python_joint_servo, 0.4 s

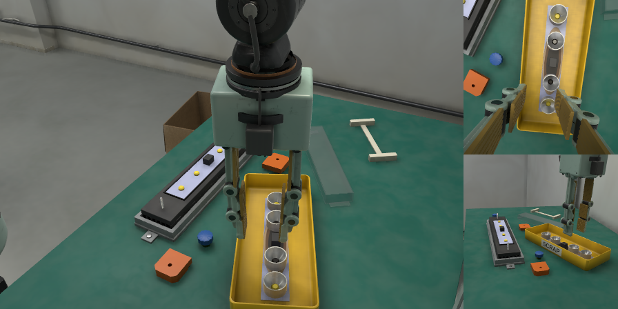R joints 77 42 111 2 28 -100, 195 -699 110, 1 1 -100, 36 -93 -1, 51. Torso joints 166. Camera -242 -914 578, 70 42 -57, 49 -87 -4
arm.servo_j([1.346, 0.734, 1.937, 0.033, 0.482, -1.746])
arm.gripper.move(0.051)
torso.move(0.166)

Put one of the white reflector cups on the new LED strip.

arm.servo_j([1.386, 0.794, 1.881, -0.005, 0.469, -1.793])
